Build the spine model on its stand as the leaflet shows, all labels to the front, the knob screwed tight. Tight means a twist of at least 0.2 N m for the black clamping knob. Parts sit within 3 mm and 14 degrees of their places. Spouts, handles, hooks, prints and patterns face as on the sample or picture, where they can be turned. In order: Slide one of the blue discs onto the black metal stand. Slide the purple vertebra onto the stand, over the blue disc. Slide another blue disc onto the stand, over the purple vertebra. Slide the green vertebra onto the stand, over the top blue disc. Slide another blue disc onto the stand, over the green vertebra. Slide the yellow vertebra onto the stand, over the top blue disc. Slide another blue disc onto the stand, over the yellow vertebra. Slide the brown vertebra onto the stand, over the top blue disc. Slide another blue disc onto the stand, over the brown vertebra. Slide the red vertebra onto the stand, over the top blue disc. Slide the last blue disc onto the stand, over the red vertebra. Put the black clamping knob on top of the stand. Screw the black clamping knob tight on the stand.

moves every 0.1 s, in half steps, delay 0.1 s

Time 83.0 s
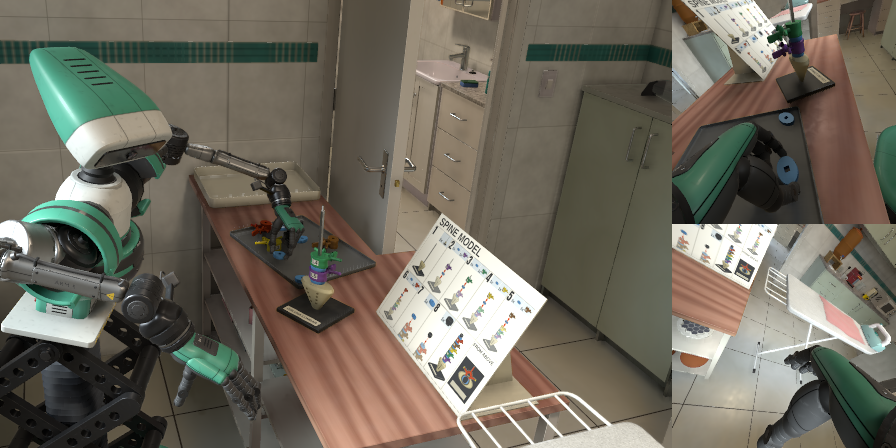C524 R463685472501600500600499501096t515488623i521606624m504606625r487607622l472604602e355621472 L474730699477593471422500562024t515479624i515426625m506456564r490459558l479460552e391661713

L528388452m500500503r500499502l500500502
L538392435
L543394425500502500500
L545394424
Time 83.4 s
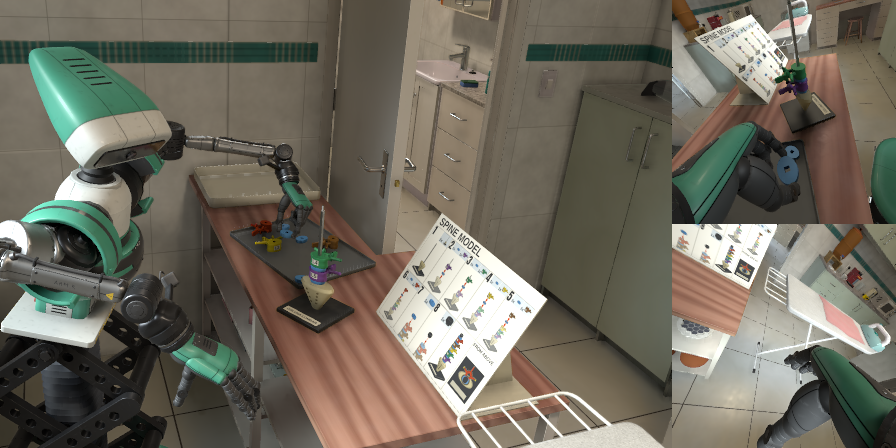C524 R463685472501600500600499501096t515488623i521606624m504606625r487607622l472604602e355621472 L480708689477593471422500563024t515480625i515426626m506456567r490458559l478459554e391658714

L545396424500502500500e548488493
L543396425t501496499m500500501r500501501l501500501e553482489
L543394425500502500500
L543398425
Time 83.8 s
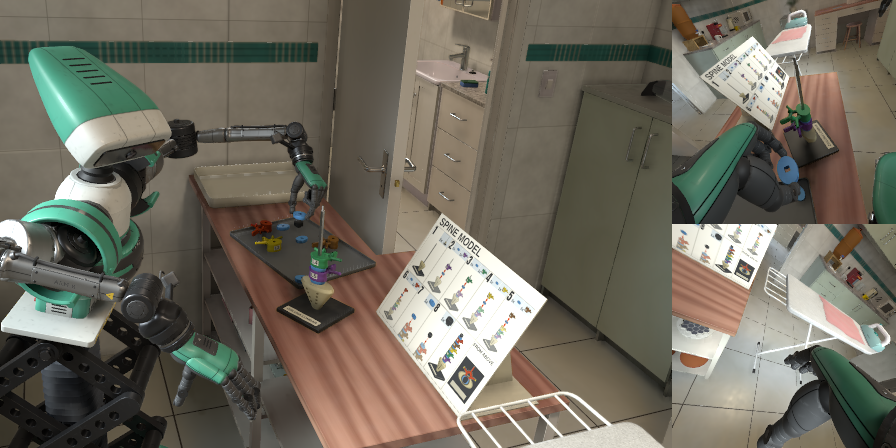C524 R463685472501600500600499501096t515488623i521606624m504606625r487607622l472604602e355621472 L488686674476593472423500564024t515480624i515426626m506456567r490459560l479459554e400656712

L545396424
L545400421500502500500
L547408417
L547432414e568468457
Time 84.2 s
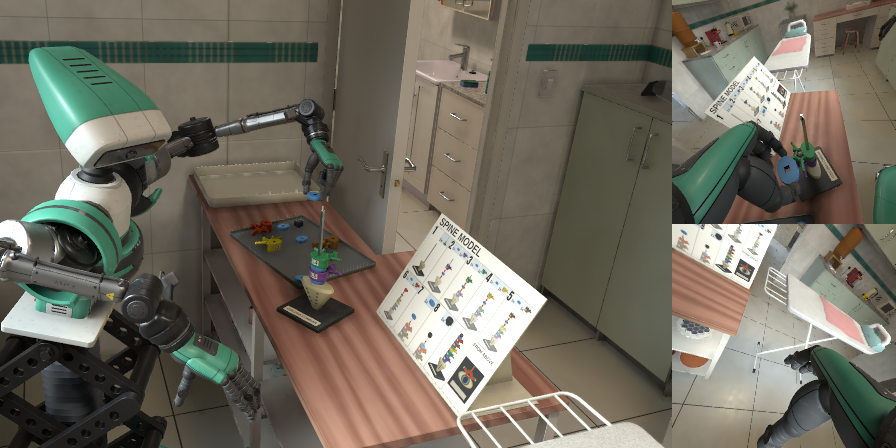C524 R463685472501600500600499501096t515488623i521606624m504606625r487607622l472604602e356621472 L497666658475593472424499565024t516480624i515426626m506456568r490459560l479459555e414652706

L547466417e559476459
L538496432e545488467
L527512453e527500479
L516510475499500498500
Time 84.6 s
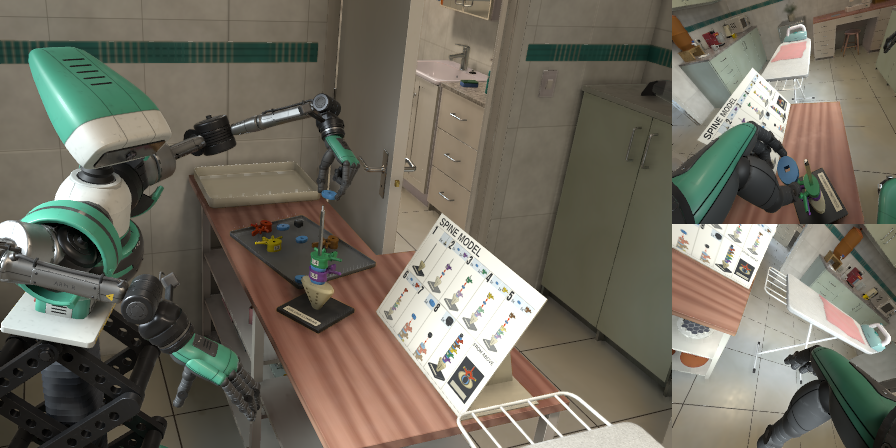C524 R463685472500600500600500501096t515488623i521606624m504606625r487607622l472604602e356621472 L506660642475593472424499565024t516480624i515426626m506456568r490459560l479459555e427647698

hold
hold
hold
hold
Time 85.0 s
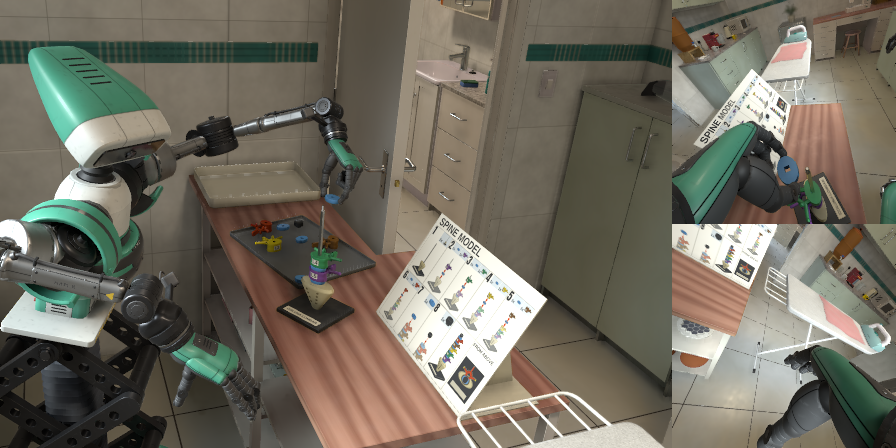C524 R463685472501600500600499501096t515488623i521606624m504606625r487607622l472604602e356621472 L507661640476593472424500565024t516480624i515426626m506456568r490459560l479459555e429647696

L499500498
L495500494
L492500493
L491500492
L491500492
